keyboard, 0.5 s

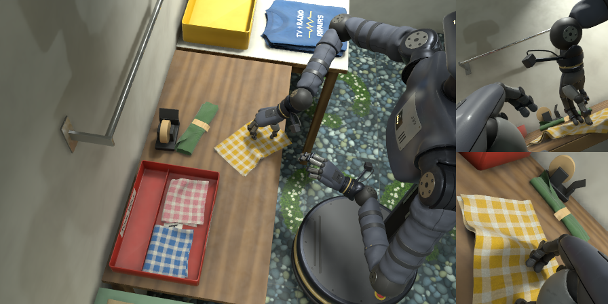R 171 1304 919, 0 100 0, -100 0 5, 46, tips 15 16 124, 23 77 125, 6 77 125, -10 40 66, -21 39 60. L 306 1268 781, -75 44 49, 47 88 -8, 56, tips 15 -11 124, 24 -83 125, 7 -83 125, -10 -40 66, -22 -39 59. Base. Camera 2099, 3 84 54, 100 -3 0

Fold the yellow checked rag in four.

R> d11 s9 e13 index 1 1 0
